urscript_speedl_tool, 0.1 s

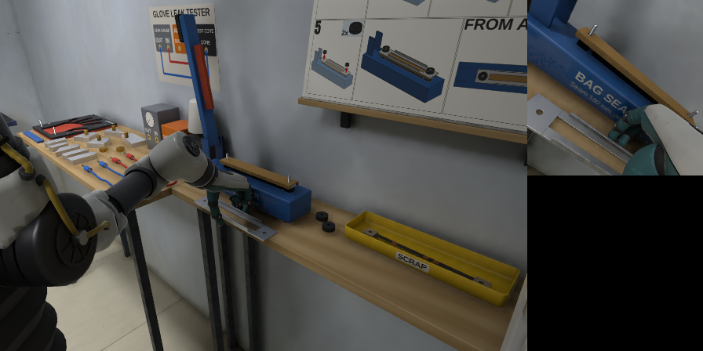R -84 412 705, 9 99 8, 71 -12 70, 50, tips 15 14 124, 24 79 126, 6 79 125, -10 40 66, -21 39 59. Base. Camera 424, -1 41 91, 100 3 0

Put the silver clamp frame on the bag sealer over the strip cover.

speedl(in_tool([-0.003, 0.004, 0.001, 0.00, 0.00, 0.00]), a=5)
rq_move(192)
set_thumb([0.000, -0.012, 0.001])
set_index([0.001, 0.025, 0.001])
set_middle([0.000, 0.011, 0.001])
set_ring([0.000, 0.000, 0.000])
set_little([0.000, 0.000, 0.000])
set_base([0.000, 0.000, 0.00])
